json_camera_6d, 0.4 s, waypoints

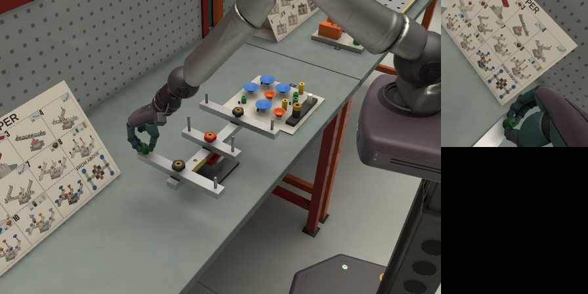R -200 -2 1205, 0 75 66, -98 -15 17, 11, tips 15 33 125, 24 61 125, 7 57 126, -10 43 56, -22 42 51. Base. Camera 909, 0 -76 -65
{"arm": {"position": [-0.200, -0.002, 1.205], "rotation": [-0.220, 0.639, -0.737, -0.975, -0.146, 0.165], "gripper": 0.011, "thumb": [0.015, 0.033, 0.125], "index": [0.024, 0.061, 0.125], "middle": [0.007, 0.057, 0.126], "ring": [-0.010, 0.043, 0.056], "little": [-0.022, 0.042, 0.051]}, "base": [0.000, 0.000, 0.000]}

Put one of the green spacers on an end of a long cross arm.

{"arm": {"position": [-0.200, -0.001, 1.207], "rotation": [-0.221, 0.639, -0.737, -0.975, -0.147, 0.165], "gripper": 0.030, "thumb": [0.015, 0.025, 0.124], "index": [0.024, 0.070, 0.125], "middle": [0.007, 0.070, 0.125], "ring": [-0.010, 0.041, 0.060], "little": [-0.021, 0.040, 0.054]}, "base": [0.000, 0.000, 0.000]}
